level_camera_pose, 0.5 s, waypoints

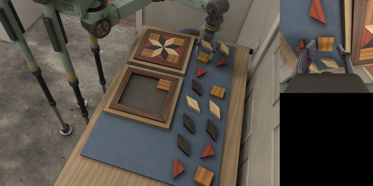R 321 810 881, -1 100 0, -86 0 51, 64. Base. Camera 878, 0 79 61, 100 0 0
R580702470499600500414500551064 B500500500

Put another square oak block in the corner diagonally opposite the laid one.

R581709471500600500414500551064
